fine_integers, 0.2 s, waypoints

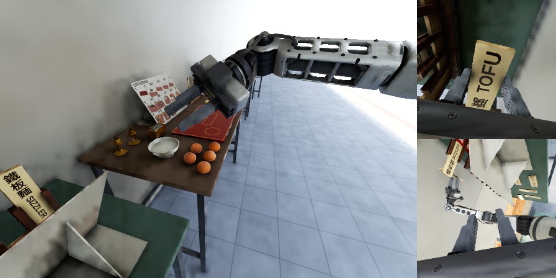R 405 -22 381, -25 86 -45, -72 -48 -50, 30. L 440 571 201, 18 -20 -96, 60 80 -5, 49. Base. Camera 128 -19 497, 84 -18 -51, -21 -98 0
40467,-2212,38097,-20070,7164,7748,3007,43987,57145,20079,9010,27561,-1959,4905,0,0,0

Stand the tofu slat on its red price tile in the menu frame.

40675,-1329,39293,-21000,3158,4679,3007,42950,48870,29027,11241,25862,-3659,3555,-2,2,-1
